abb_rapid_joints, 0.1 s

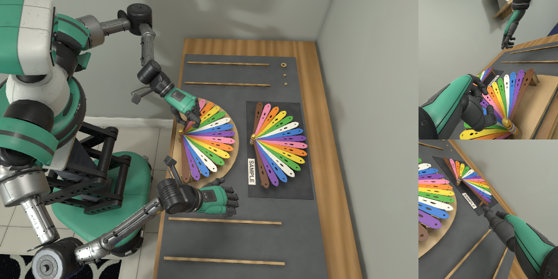R joints 61 55 -31 102 65 -80 9, 585 -275 926, -1 0 -100, 94 35 -1, 0, tips 65 96 80, 23 80 105, 4 84 111, -14 79 106, -32 69 91. L joints 84 48 -76 129 36 -60 61, 501 0 924, 27 -23 -94, -83 44 -34, 14, tips 17 -27 106, 17 -67 108, 6 -43 74, -10 -40 66, -22 -39 59. Torso joints 177. Base. Camera 595 -570 1768, -3 52 -85, 100 4 -1
T_ROB_R: MoveAbsJ [60.7,55.3,-31.0,101.8,65.0,-79.5,9.2], vmax, fine, tool0;
T_ROB_R: g_MoveTo 0.0;
T_ROB_R: Set_thumb [64.6,95.6,79.7];
T_ROB_R: Set_index [23.1,80.3,104.8];
T_ROB_R: Set_middle [4.3,83.9,111.5];
T_ROB_R: Set_ring [-13.6,78.8,106.2];
T_ROB_R: Set_little [-31.5,68.8,91.2];
T_ROB_L: MoveAbsJ [84.2,47.7,-75.8,128.8,36.4,-60.2,61.0], vmax, fine, tool0;
T_ROB_L: g_MoveTo 13.6;
T_ROB_L: Set_thumb [17.4,-26.7,106.4];
T_ROB_L: Set_index [17.5,-67.3,107.9];
T_ROB_L: Set_middle [6.3,-43.4,73.7];
T_ROB_L: Set_ring [-10.0,-40.0,65.5];
T_ROB_L: Set_little [-21.6,-38.9,59.5];
Set_torso [177.4];
Set_base [0.0,0.0,0.0];

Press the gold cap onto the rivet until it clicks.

T_ROB_R: MoveAbsJ [60.9,55.4,-30.8,102.0,65.2,-79.8,9.3], vmax, fine, tool0;
T_ROB_R: Set_thumb [64.7,95.6,79.9];
T_ROB_R: Set_index [23.1,80.2,104.7];
T_ROB_R: Set_middle [4.3,83.8,111.4];
T_ROB_R: Set_ring [-13.4,79.1,106.2];
T_ROB_R: Set_little [-31.8,68.9,91.3];
T_ROB_L: MoveAbsJ [79.3,47.8,-77.6,129.9,18.8,-57.1,65.5], vmax, fine, tool0;
T_ROB_L: g_MoveTo 14.0;
T_ROB_L: Set_thumb [17.3,-26.7,106.3];
T_ROB_L: Set_index [17.6,-67.2,107.2];
T_ROB_L: Set_middle [6.3,-43.4,73.8];
T_ROB_L: Set_ring [-10.1,-39.7,65.4];
T_ROB_L: Set_little [-21.5,-38.8,59.5];
Set_torso [176.0];
Set_base [0.1,0.0,0.0];
